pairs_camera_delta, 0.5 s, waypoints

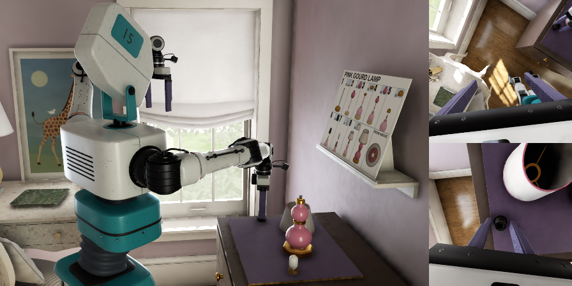R 192 279 1546, 0 97 24, -13 24 -96, 50. L -237 -153 1624, 0 97 24, 70 17 -70, 128. Base. Camera 1544, 0 -97 -25

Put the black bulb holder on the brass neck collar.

R: position x=+0 y=+5 z=+1 rotation rx=+0.1 ry=+0.0 rz=-0.1 grip=-40 | L: position x=+0 y=+0 z=+0 | base forward=+0 left=+0 turn_left=+0.0
